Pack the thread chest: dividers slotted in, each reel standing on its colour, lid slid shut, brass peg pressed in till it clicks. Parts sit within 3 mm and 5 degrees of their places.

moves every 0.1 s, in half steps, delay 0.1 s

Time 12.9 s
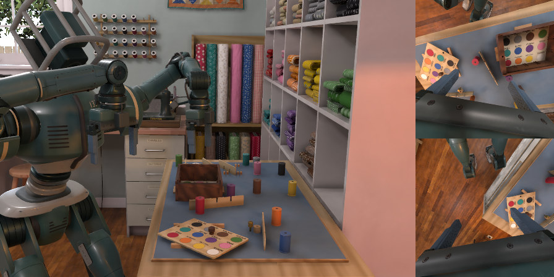C513 R443573528499600500566501575110e388529478 L497585604503600495539504592110e478522678

L522506532495472502500
L518510531495472502500
L517512528492474503500e486536529
L514514525491474505500e491546527
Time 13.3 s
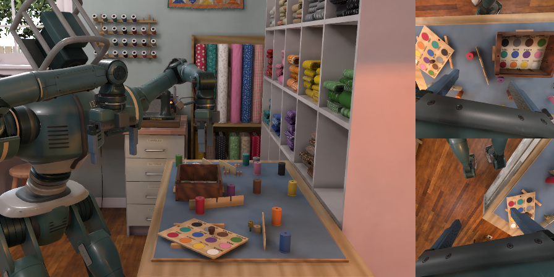C513 R443573528499600500566501575110e388529478 L501587610502600491520509598110e475528685

L511518520493476506500e497550523
L511522515495478507500e500546517
L509522510494478509500e504548512
L506522507494480509500e505546509
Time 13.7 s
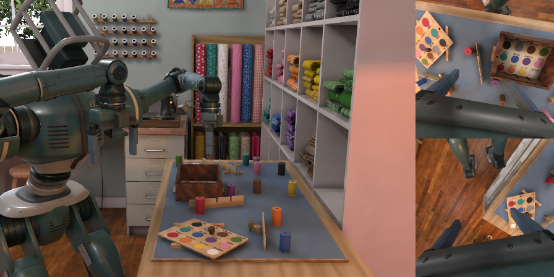C513 R443574528499600500566501575110e388529478 L503591614499599486502514599110e473538690

L504524500497484507500e509542506
L504526495497486507500e514542497
L504524491497486507500e514542497
L503520488499488508500e518534492
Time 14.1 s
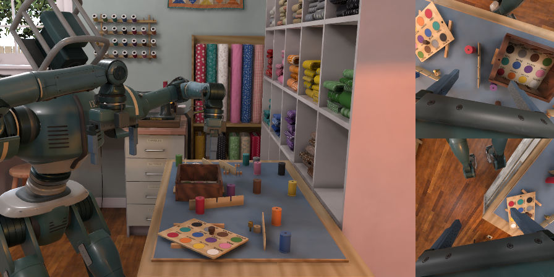C513 R443574528499600500566501575110e388529478 L505596613495598482489517598110e475548691

L503520486501490507500e525532486
L504518484502492505500e525528486
L505516483503492503500e524520484
L503514482504494501500e524514484
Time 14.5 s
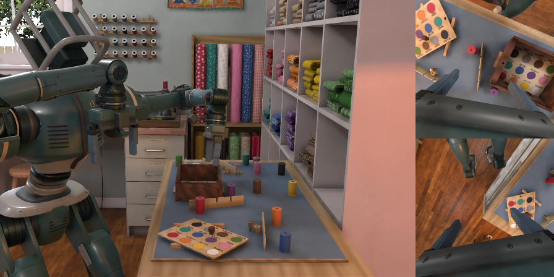C513 R443573528499600500566501575110e388528478 L505600610492598483482515597110e479555689

L504512484506494500500e523510481
L506508485506494500500
L506506485507494499500
L507504488507496499500
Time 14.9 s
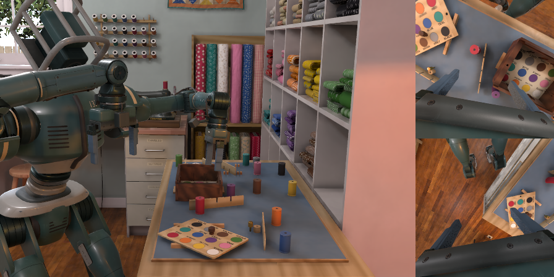C513 R443573528499600500566501575110e388529478 L506602606492599487477511597110e484557685

L508502490508496497500e518502481
Re499498502 L509502493508496497500e515490484
L507502494508496497500e510488485
L510498496509496495500e510486485
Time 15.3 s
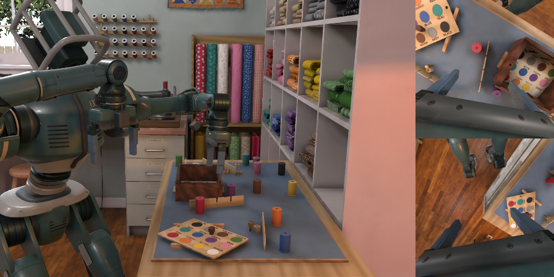C513 R443574528499600500566501575110e388528478 L508603605494600492475506597110e488557681

Re499498502 L510496497509496495500e512486487
L507498499506496496500e508492490
L506496500505496498500
L504498500505498498500
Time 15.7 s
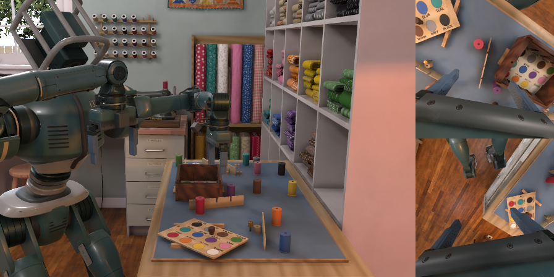C513 R443574528499600500566501575110e388528478 L510602604498600498472502596110e490555678

L504500500503498497500
L502500501
hold
hold
L500518500500500500460
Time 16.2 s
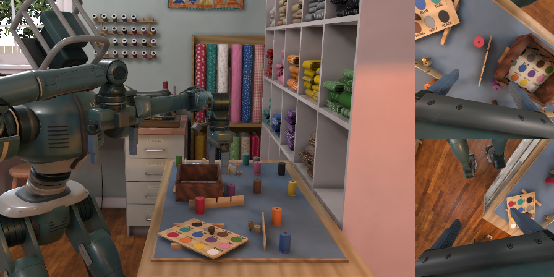C513 R443573528499600500566501575110e388528478 L510601604500600500471500596110e491555677

L500540500500500500460
L500562500500500500460e497504501
L502570501500500500460e498504499
L500560500500500500460e499502497
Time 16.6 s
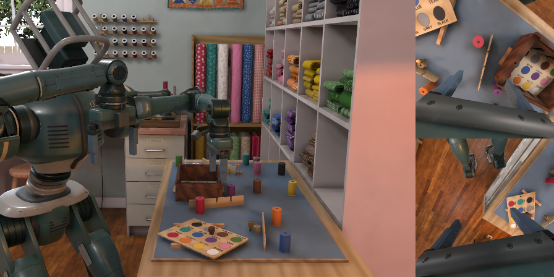C513 R443573528499600500566501575110e388528478 L510609604499600500471500596089e491555677

L500540500500500500460
L500518500500500500460
L500506500500500500460
L500502500500500500467
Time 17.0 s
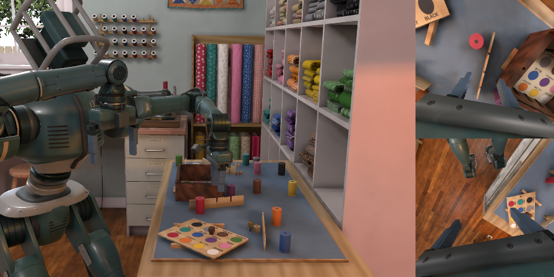C513 R443573528499600500566501575110e388528478 L510618604499600500471500596053e491556677

L500500500
hold
hold
L499512497501502498500
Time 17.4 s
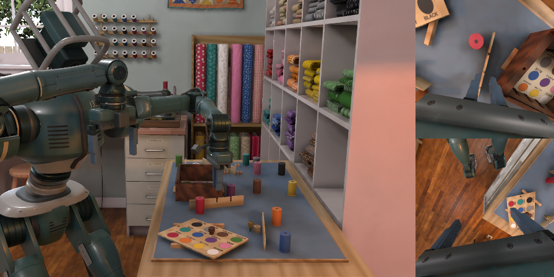C513 R443573528499600500566501575110e388528478 L510618604499600500471500596020e491556677

L500524496
L500534496
L501538498
L500540500
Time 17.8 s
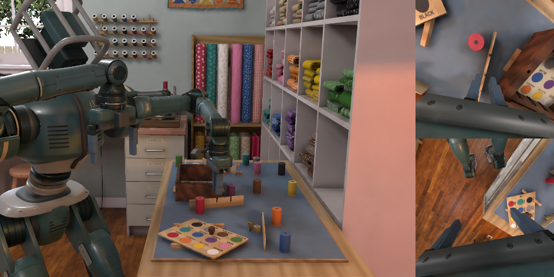C513 R443573528499600500566501575110e388528478 L510623603500600500471500596020e492556676

L500534500
L500526500
L500520500
L500512500
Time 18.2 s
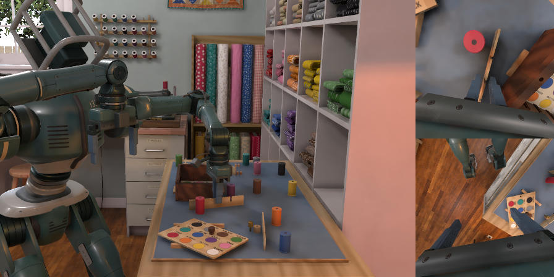C513 R443573528499600500566501575110e388528478 L510630603500600500471500596020e493557675

hold
hold
hold
L500500500500500500480
hold
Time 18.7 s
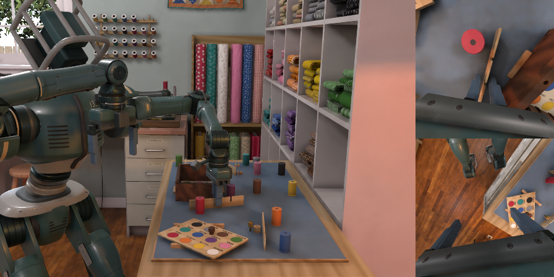C513 R443573528499600500566501575110e388528478 L510632603500600500471500596020e493557675

hold
hold
hold
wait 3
L500478500
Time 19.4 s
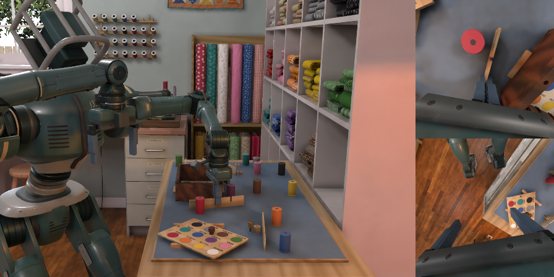C513 R443573528499600500566501575110e388528478 L510632603500600500471500596003e493557675

L500454500
L499432504500494500500
L497422514500488500500
L494424526500478500500
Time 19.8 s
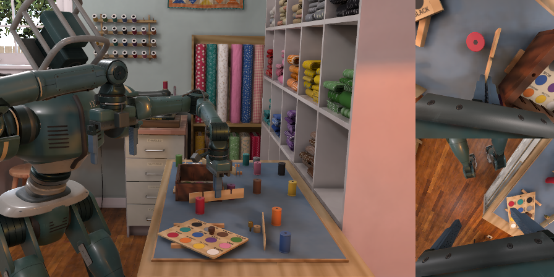C513 R443573528499600500566501575110e388528478 L510623604500600500470500595003e492557676

L490434535500468500500
L490452541500464500500
L489466543499464502500
L490478541501464503500
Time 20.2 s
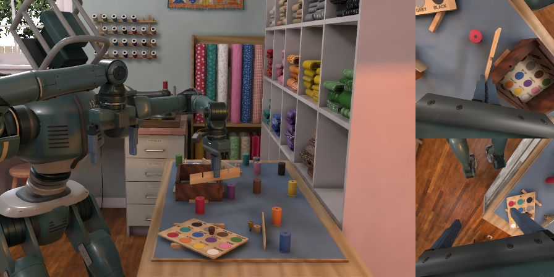C513 R443573528499600500566501575110e388528478 L509609611501600500451501587003e486558683

L490484541502462501500
L490488541500462500500
L490492541500464500500e464524526
L490496541500464500500
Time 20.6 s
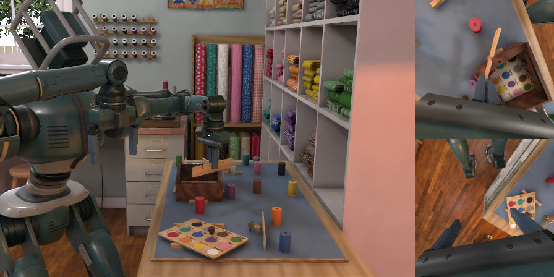C513 R443574528499600500566501575110e388528478 L507605620500600500429500570003e478560689

L490498541500464500500
L489500543502464501500
L489504543502464501500
L490506541500462500500
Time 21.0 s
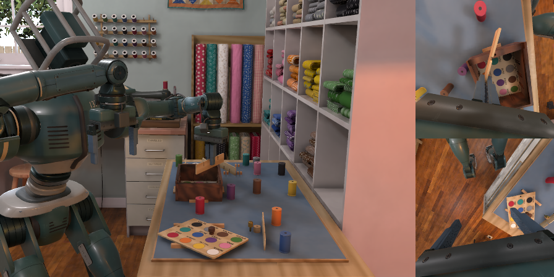C513 R443573528499600500566501575110e388528478 L505604629500600500413500549003e470565694

L490506541500462500500
L490508541502464501500
L492510542502466501500
L491512538500468500500e456494519
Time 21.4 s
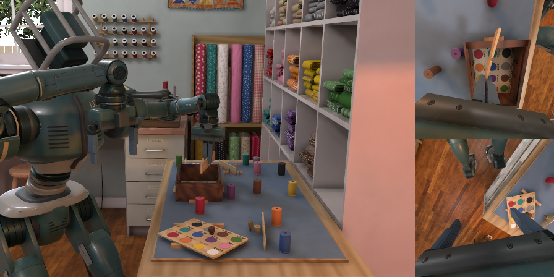C513 R443573528499600500566501575110e388528478 L503606637500600500403500523003e462568699

L493514534500472500500e458488518
L494514526501478498500e470490510
L498512516501486498500
L499508508500494500500
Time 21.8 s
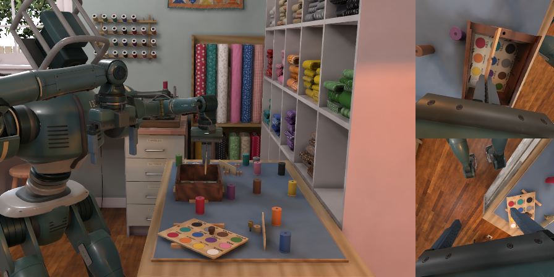C513 R443573528499600500566501575110e388528478 L501609644500600500400500503003e454567702

hold
hold
hold
L499508497
L499518497502500501500
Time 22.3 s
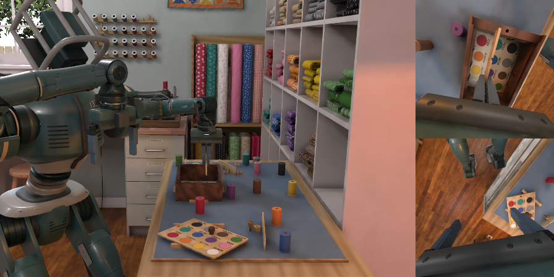C513 R443574528499600500566501575110e388528478 L501610645500600500400500500003e452567702

L498522499
L500520500
L500522500
L500524500
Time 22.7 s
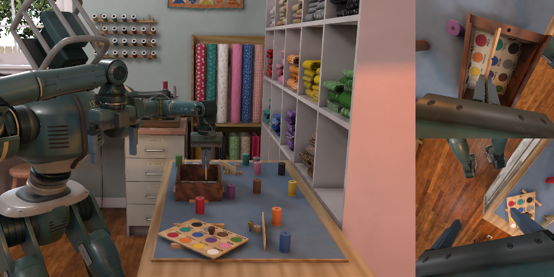C513 R443573528499600500566501575110e388528478 L501614645500600501400500500003e452566702

L500526500
L500528500
L500526500e497504501
L500522500e497506501
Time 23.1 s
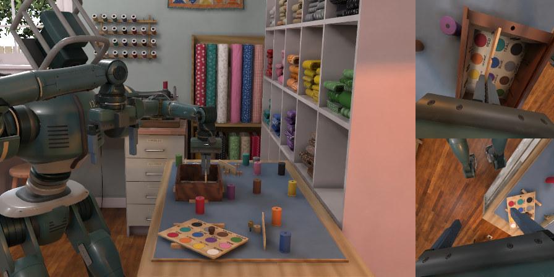C513 R443573528499600500566501575110e388528478 L501619645500600501400500500003e452566702

L500520500
L500522500
L500524500
L500526500
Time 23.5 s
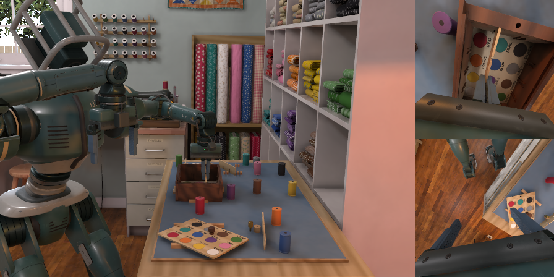C513 R443573528499600500566501575110e388528478 L501624645500600501400500500003e452566702

L500524500
L500520500
L500514500
L500508500
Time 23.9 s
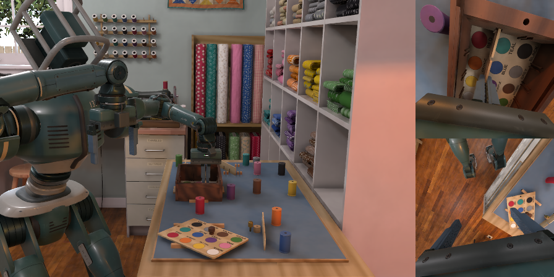C513 R443573528499600500566501575110e388528478 L501629645500600500400500500003e453565702

hold
L500502500
hold
hold
L500502500500500500517
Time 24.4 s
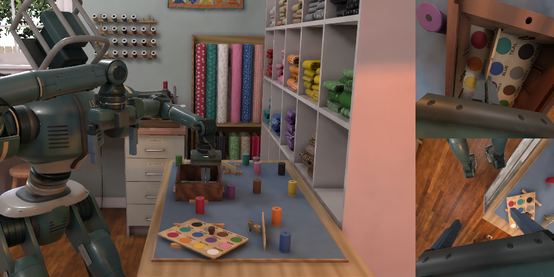C513 R443573528499600500566501575110e388528478 L501630645500600500400500500003e453565702

hold
hold
hold
hold
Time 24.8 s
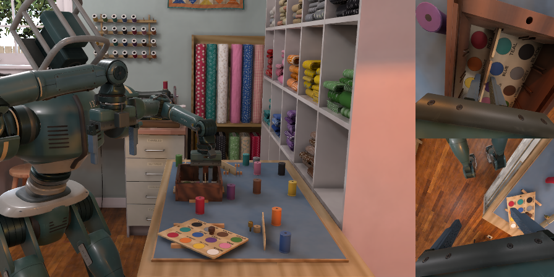C513 R443573528499600500566501575110e388528478 L501630645500600500400500500020e453565702

hold
L500484500
L500466500e496506500
L500448500e496510499
L502440494e503506499
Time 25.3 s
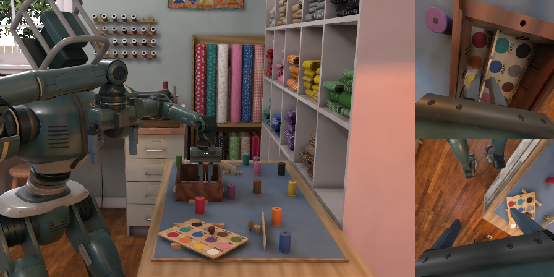C513 R443574528499600500566501575110e388528478 L501626645500600500400500500020e452566702

L510444470e534498490
L523452442
L534464421500502500500
L541474409500504500500
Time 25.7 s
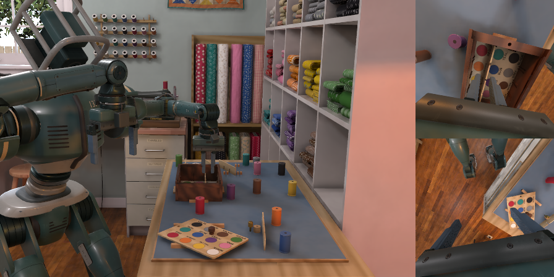C513 R443574528499600500566501575110e388528478 L504614637500600500400500500020e459565700

L541484402
L542488401498502499500
L542492401498504499500
L542492401
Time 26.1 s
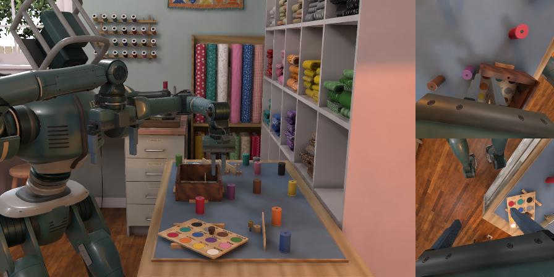C513 R443573528499600500566501575110e388528478 L512611616500600500400500502020e480559688

L544494401500502500500
L544496401500504500500e564472411
L541500402
L541498402499504497500
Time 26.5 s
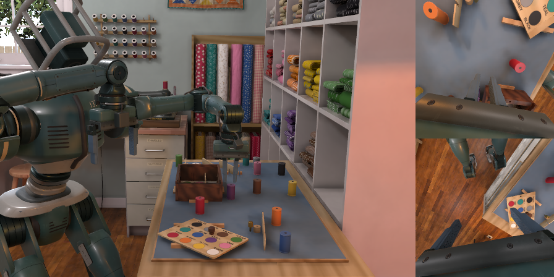C513 R443574528499600500566501575110e388528478 L521610595499600501400499505020e496554669

L541502402
L541504402498502499500
L541506402498504499500
L541508402
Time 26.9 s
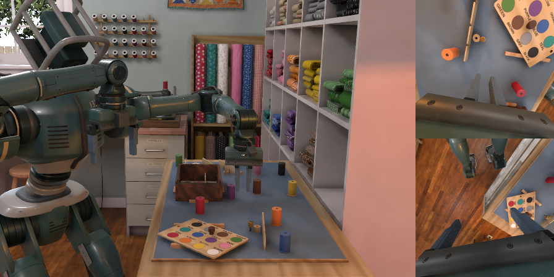C513 R443573528499600500566501575110e388528478 L530610574500600500400500507020e505551648

L543510403500502500500
L542514407500502500500
L538520416501504498500
L531524428
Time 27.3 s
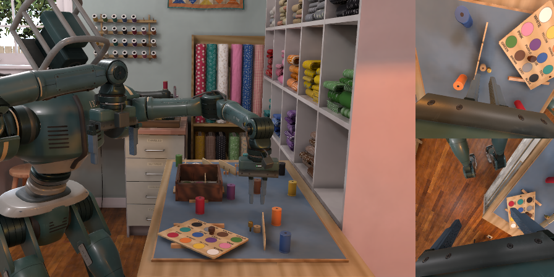C513 R443573528499600500566501575110e388528478 L538613553499600500400499509020e508552625

L521526452
L515524474
L508514490
L503504497
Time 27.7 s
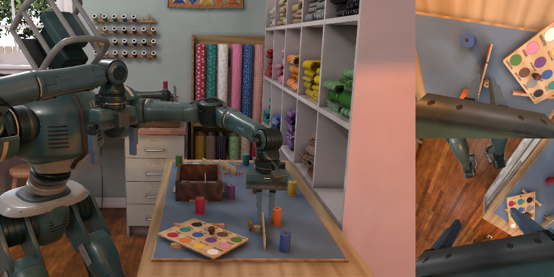C513 R443573528499600500566501575110e388528478 L542618544500600501400500510020e506556610

hold
hold
L499514502500502500500
L497528501
L497538501
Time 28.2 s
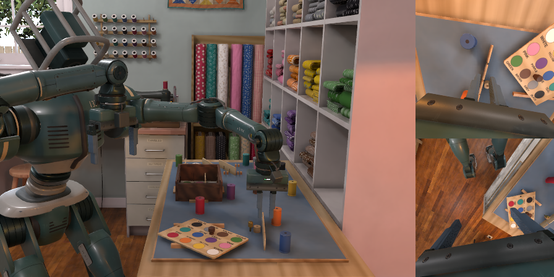C513 R443573528499600500566501575110e388528478 L542619544500600500401500510020e506556610

L500538500e499510497
L500538500
L501534498
L500528500
